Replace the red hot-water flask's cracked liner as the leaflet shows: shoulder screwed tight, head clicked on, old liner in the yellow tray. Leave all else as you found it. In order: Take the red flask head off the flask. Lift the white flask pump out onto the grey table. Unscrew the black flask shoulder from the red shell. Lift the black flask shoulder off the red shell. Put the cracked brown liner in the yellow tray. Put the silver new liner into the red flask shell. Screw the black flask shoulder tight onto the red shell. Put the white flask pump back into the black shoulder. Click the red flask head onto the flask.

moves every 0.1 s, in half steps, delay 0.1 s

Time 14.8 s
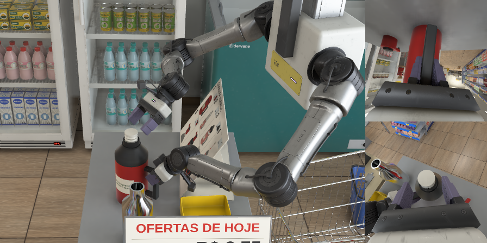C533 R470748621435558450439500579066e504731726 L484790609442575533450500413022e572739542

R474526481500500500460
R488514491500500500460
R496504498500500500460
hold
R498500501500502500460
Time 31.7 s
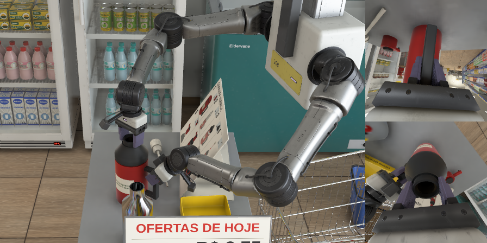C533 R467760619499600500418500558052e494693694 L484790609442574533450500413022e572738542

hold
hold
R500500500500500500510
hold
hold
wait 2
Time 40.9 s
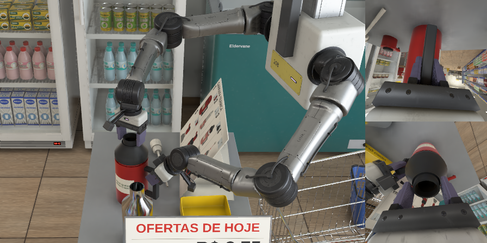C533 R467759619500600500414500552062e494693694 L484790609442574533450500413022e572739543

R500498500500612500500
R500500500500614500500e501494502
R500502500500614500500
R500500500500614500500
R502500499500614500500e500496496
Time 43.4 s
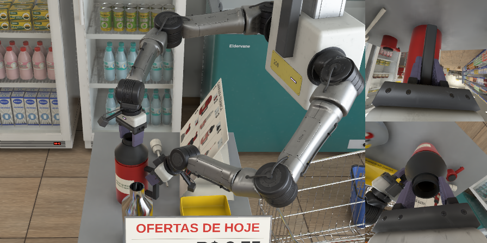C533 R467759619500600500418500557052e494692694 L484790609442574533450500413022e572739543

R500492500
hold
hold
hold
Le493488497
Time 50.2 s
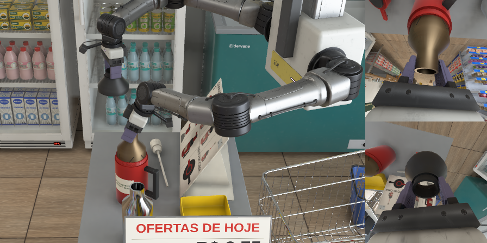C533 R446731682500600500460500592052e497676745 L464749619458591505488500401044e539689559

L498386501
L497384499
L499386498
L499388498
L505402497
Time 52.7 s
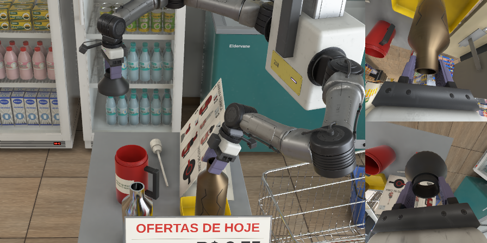C533 R446731682500600500460500592052e497676745 L529748571458590488528501404044e595687512

hold
L500514500
L500534500
L500554500
L500560500
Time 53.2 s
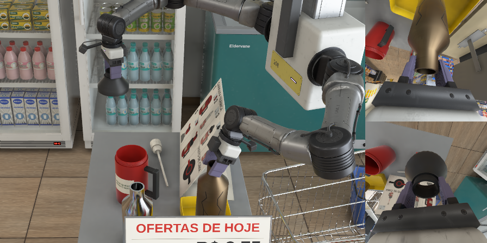C533 R446731682500600500460500592052e497676745 L529751571459590488528500404044e594689513

L500552500
L500540500
L500528500
L500520500500500500519
L500510500
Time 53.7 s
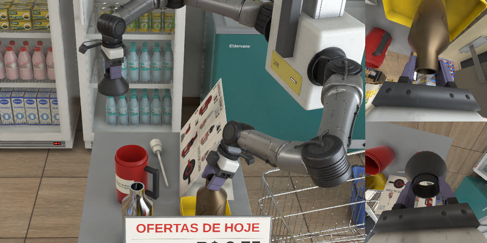C533 R446731682500600500460500592052e497676745 L529764571459590488528500404044e593696514

hold
hold
hold
hold
hold
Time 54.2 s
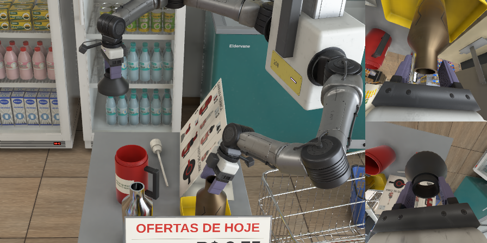C533 R446731682500600500460500592052e497676745 L529765571459590488528500404063e593697514

hold
L509480504
L518458506e512474493
L523440507
L520434506500500500508
L500444504
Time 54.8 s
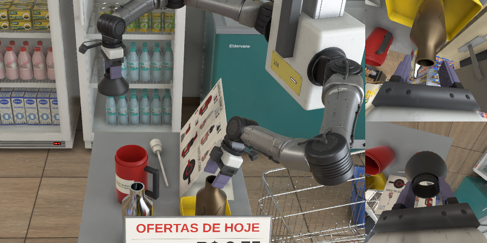C533 R446731682500600500460500592052e497676745 L532758572459590488528500404063e595692513

L476462499
L439484493500502500500
L410498488
L388508482500502500500e434492527
L378510481500502500500
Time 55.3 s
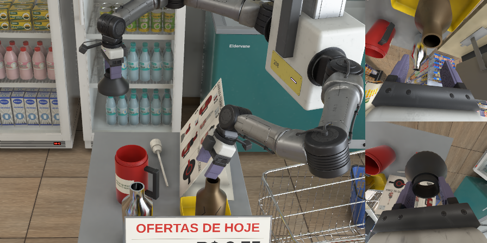C533 R446731682500600500460500592052e497676745 L522749571459590488527500404071e590688514

L372508480500502500500
L372510480500502500500
L380508480500502500500
L393508484500502500500
L416506486500502500500
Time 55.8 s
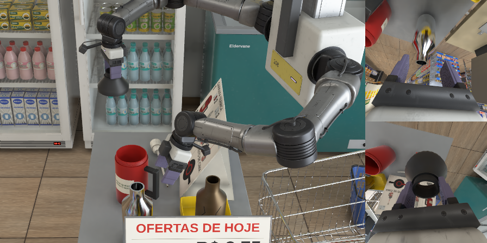C533 R446731682500600500460500592052e497676745 L491752566459591489526500403071e572688523

R500500500 L443506491
L471504495
hold
hold
hold
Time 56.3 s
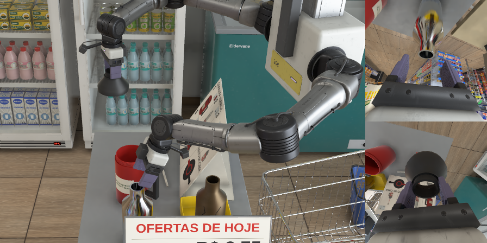C533 R446731682500600500460500592052e497676745 L478753564459591490525500403071e565690528

hold
L492516498
L485534495
L478548495
L477550493500500500488
L480544494
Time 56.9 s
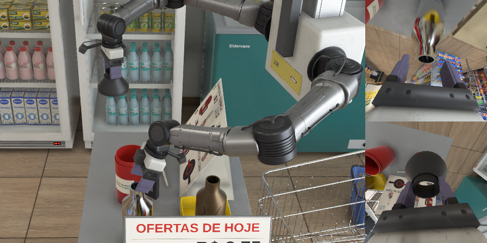C533 R446731682500600500460500592052e497676745 L476759563459591490525500403071e563693530

L486532497
L493516500
hold
hold
L501498497500500500460
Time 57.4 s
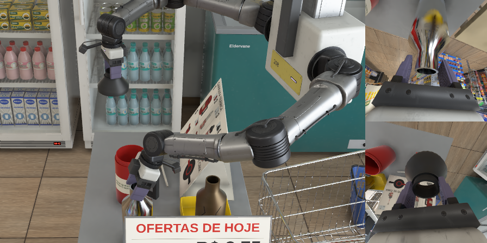C533 R446731682500600500460500592052e497676745 L472766563459591490525500403059e560697533

L501500497500500500460
L500500500500500500460
L500500500498500501490
L500500500500500500490
L500500500500500500490
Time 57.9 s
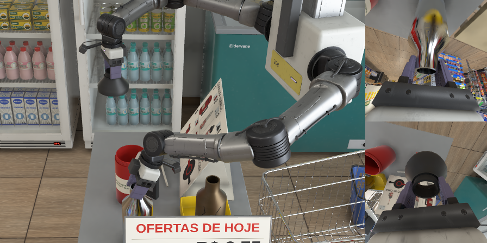C533 R446731682500600500460500592052e497676745 L473766563459591489525500403044e560697533

hold
hold
hold
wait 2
L500478500
L498454501e501470494
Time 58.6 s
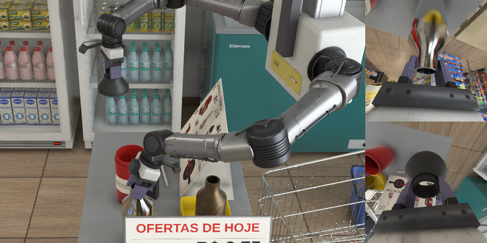C533 R446731682500600500460500592052e497676745 L473766562459591489525500403044e560697533

L496418505501502502500e505452492
Re501500502 L495398515501504502500
Re500500500 L492384533501508502500e498442501
L491390550500512500500e488442512
L488386561498514501500
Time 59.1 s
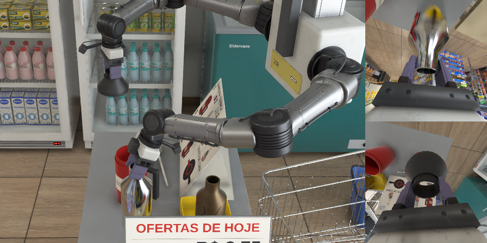C533 R446732682500600500460500592052e497676745 L472746566459591491522500402044e561687532

L487390567498516501500
L488390571501516502500
L488398576501518502500
L486412584501518502500
L485426594500518500500
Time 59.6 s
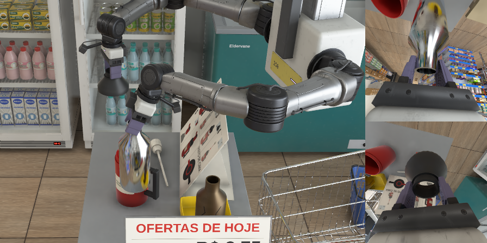C533 R446731682500600500460500592052e497677745 L469716585458591497507500400044e554671540

L486454598500516500500
L485482597499516503500
L485510597501514502500
L485524594500512500500
L489526577500510500500
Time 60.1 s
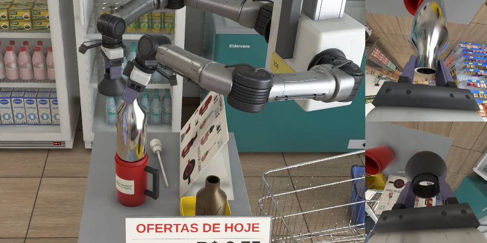C533 R446731682500600500460500592052e497677745 L465709607458591503494500400044e546668552

L493518554500508500500
L496506524
L498502508
hold
hold
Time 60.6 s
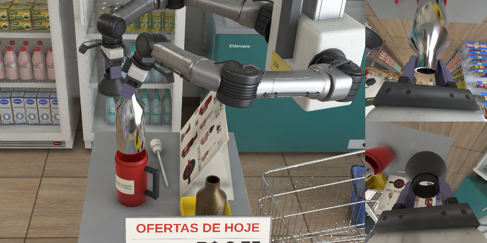C533 R446731682500600500460500592052e497677745 L463713619458591505488500401044e541670560

L503508501
L503518501
L503526501
L500528500500498500500
L499524498500484500500
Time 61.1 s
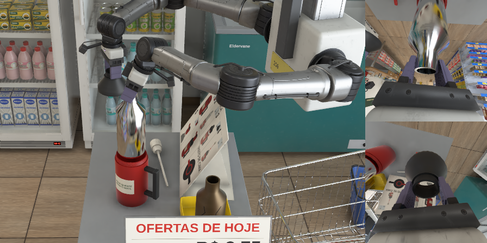C533 R446731682500600500460500592052e498677745 L464718619458591505489500401044e541673559

L499518498500468500500
L501510497499460498500
L500506496499460498500
L500504496500460500500
L501504497498458501500
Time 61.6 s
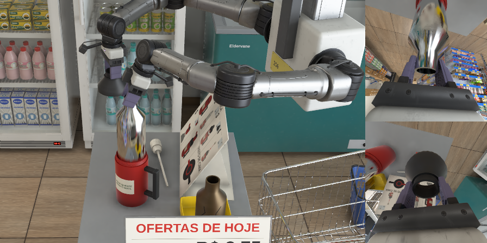C533 R446731682500600500460500592052e498677745 L464722619459591493517500402044e539673563

L501502497498458501500
L499502498500460500500
L501502497500460500500
L502504499500462500500
L502512499500476500500
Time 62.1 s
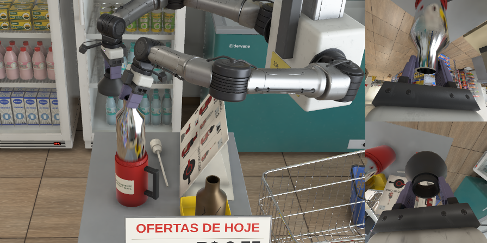C533 R446731682500600500460500592052e497677745 L464723618465591477554499416044e536672570

L500524500500490500500
L499546498
L500566500
L500588500
L501600502
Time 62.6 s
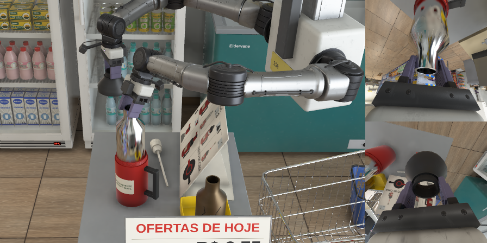C533 R446731682500600500460500592052e497677745 L464737618466591475558499418044e535679571

L501604502
L503598501
L502582499
L499566498
L500544500
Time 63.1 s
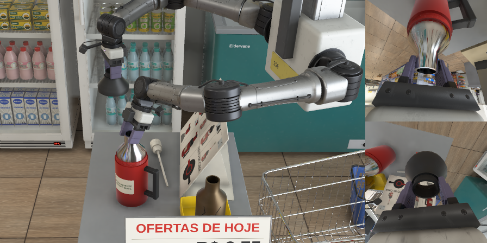C533 R446731682500600500460500592052e497677745 L464760618466591475558499418044e534693573

L500530500500500500518
hold
hold
L501502502
hold
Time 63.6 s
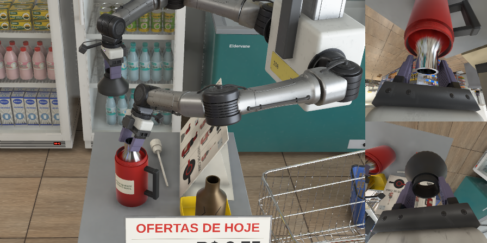C533 R446731682500600500460500592052e497677745 L464764618466591475558499418059e534695574

hold
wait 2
R506502482500494500500 L508482505
R512504459500488500500 L515460509
R522508430500480500500 L523440514500502500500
R527512410500474500500 L529438513501506502496
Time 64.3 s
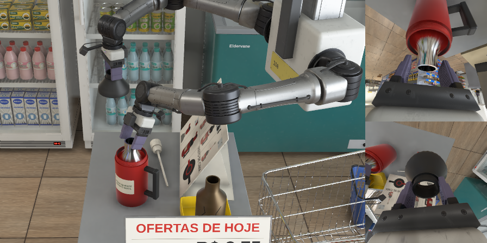C533 R447732678500600500456500590052e497677743 L466760619466591475558499418062e534693573

R532514396500468500500e482502429 L533458503499518503500
R535516389500466500500e483502419 L536484490498530504500
R535514386500466500500e486506417 L539518476498546504500
R537516388500466500500e489508410 L544540468497558507500
R537514385500466500500e494506407 L547552462498564508500
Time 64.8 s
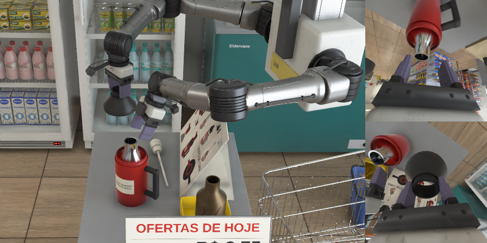C533 R456735650500600500432500573052e492679720 L475754618458589484535500406058e539687559

R537516388500466500500e499512407 L547556459499566510500
R534512395497468499500e502514412 L547556459501566509500
R529512407498472501500e505514417 L549556461503566508500
R522508430500478500500e508510436 L546552464503562508500
R514506451500486500500e507506454 L542548469503556508500
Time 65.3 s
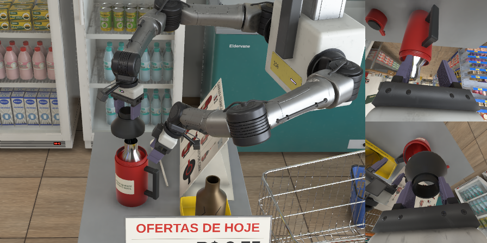C533 R465739623500600500414500551052e493682698 L487768608449585512477500403058e553692540

R507502477 L532536476503544505500
R502500492500498500500 L521524485502530503500
L511512491501514502500
L503504498
L500500500500500500500
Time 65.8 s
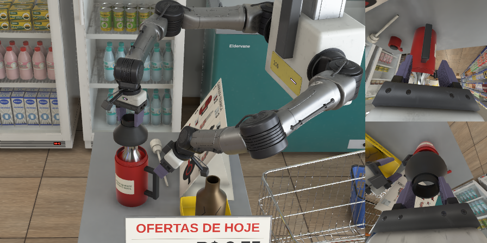C533 R466740619500600500412500547052e493682695 L494775603451583528450500413058e557693535

hold
L498502501
L490512504500502500500
L480524510
L470542516500502500500
L465554519
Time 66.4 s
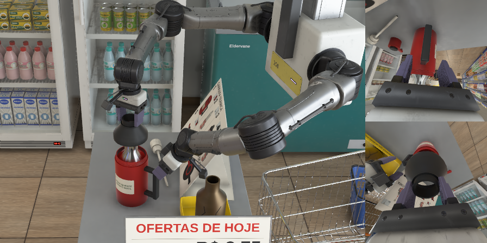C533 R466740619500600500412500547052e493682695 L492777604452583528449500414058e556694537

L468556520
L473546517500500500480
R500500500 L481534512
L485524507
L493514504
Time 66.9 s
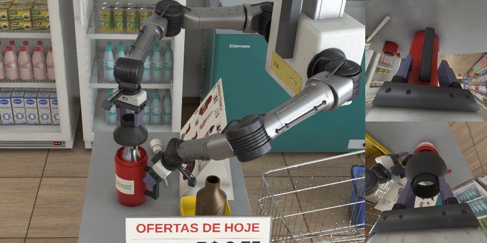C533 R466740619500600500412500547052e493682695 L484790608452583529449500414058e549704546

hold
hold
L499498498500500500460
L500500500500500500462
L500500500
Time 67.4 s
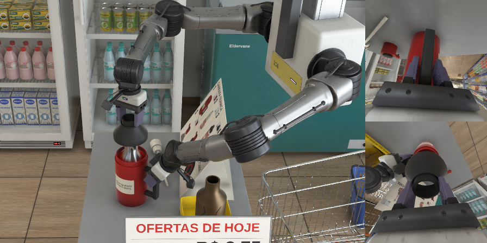C533 R466740619500600500412500547052e493682695 L483791609452583529449500414024e549704546

hold
hold
hold
R500520500
R501542502
R503562501
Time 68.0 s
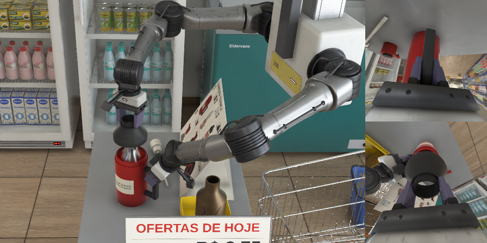C533 R466742619500600500412500547052e493683695 L483791609452583529449500414022e549704546

R501566502
R500560500
R500548500498502501500e500520493
R502530499498514501500
R500516500500530500500
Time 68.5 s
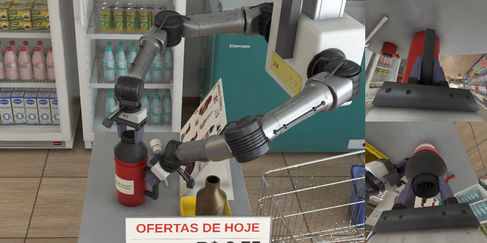C533 R466757619500600500413500549052e493691694 L483791609452583528449500414022e549704546

R500508500500538500500
R500506500500540500500
R500502500500540500500
R500502500500536500500
R500500500501522502500
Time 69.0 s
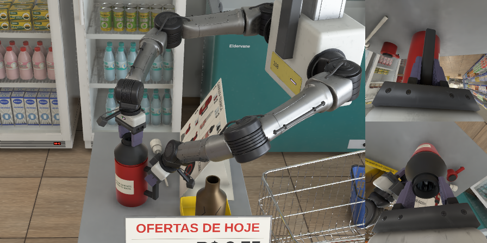C533 R466758619500600500434500575052e494692693 L483791609452583528449500414022e549704546

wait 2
R500500500500500500500
hold
R500506500
R500510500500504500500
R500510500500524500500
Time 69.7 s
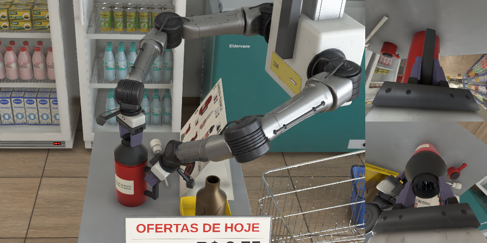C533 R466759619500600500439500579052e494693693 L483791609452583529449500414022e549704546

R501510502500548500500e500498496
R501510502500578500500e500500496
R500510500500600500500e502500499
R500510500500612500500e502500499
R500510500500614500500e502502499
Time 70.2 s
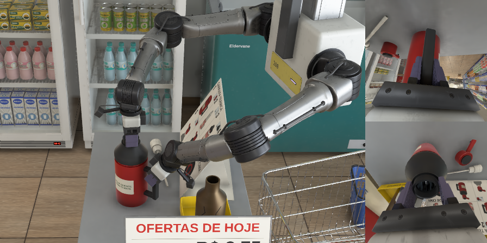C533 R466759619500600500494500600052e494692693 L483791609452583529449500414022e549704546

R500510500500614500500e502500499
R500510500499614498500e501502497
R500510500498616501500e500498496
R500510500498614501500e501496502
R498510501498614501500
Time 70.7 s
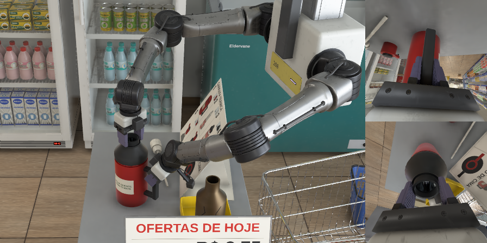C533 R466759619500600500581500559052e494691692 L483791609452583528449500414022e549704546

R500510500500614500500
R500510500500616500500e502498499
R501508502498614501500e499496498
R501508502498614501500e499498498
R498508501500614500500e502494499
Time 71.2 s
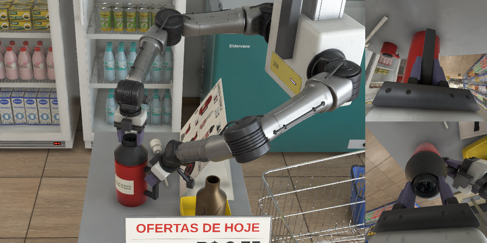C533 R466759619500600500589500455052e494689692 L483791609452583528449500414022e549704546

R500508500500614500500e501494494
R500506500500614500500e501496497
R501506502500614500500
R500506500500616500500e501496497
R500506500500616500500
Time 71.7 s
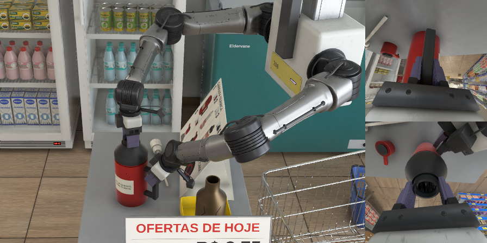C533 R466759619500600500520500402052e494688691 L483791609452583528449500414022e549704546

R500504500500614500500e501490494 Le498500501
R500504500500614500500
R500504500500614500500
R500504500498614501500e501492497
R500504500500614500500
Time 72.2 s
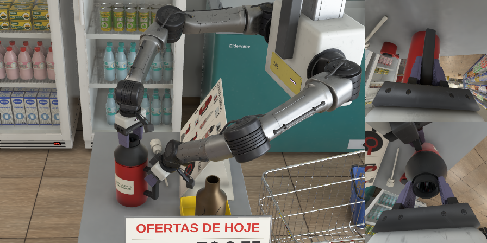C533 R466760619500600500422500438052e494685690 L483791609452583528449500414022e549704546

R500504500500614500500e503486493
R500504500498608501500
R500504500500570500500
hold
R500504500500506500500
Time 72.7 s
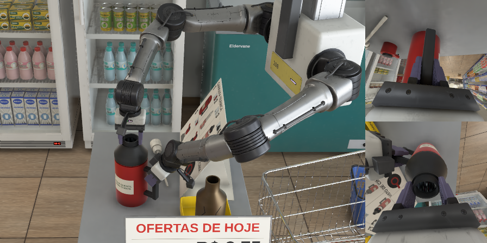C533 R466760619500600500400500503052e495683689 L483791609452583529449500414022e549704546

hold
hold
R500502500
R500500500500500500510
hold
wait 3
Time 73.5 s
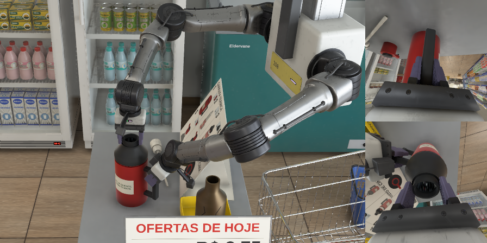C533 R466760619500600500400500504060e495683689 L483791609452583528449500414022e549704546

hold
R501500502500492500500
R500500500500454500500
R500500500500412500500e500502504
R500500500500390500500
